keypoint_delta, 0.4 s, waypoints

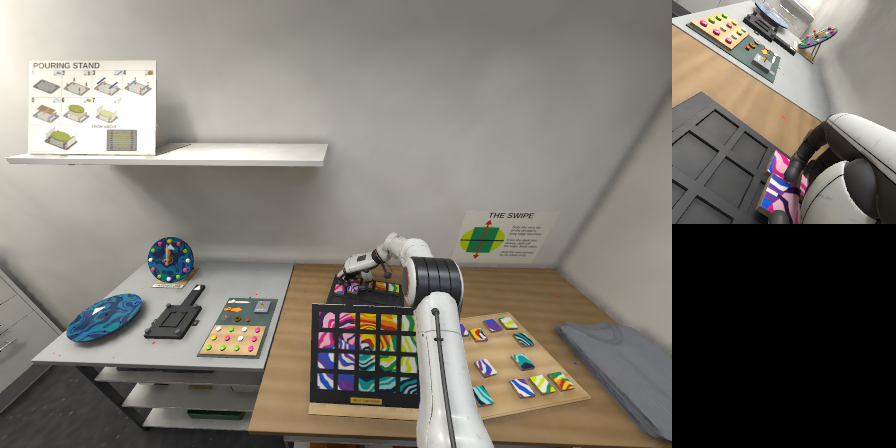R 77 750 725, -7 100 5, -97 -8 23, 22, tips 24 37 155, 25 97 157, 9 64 89, -14 61 79, -31 59 72. Base. Camera 792, 0 50 87, 100 0 0

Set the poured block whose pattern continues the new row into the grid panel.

R501512502483500500512502493t501510497i501491497m500500500r500500500l501500500 B500500500
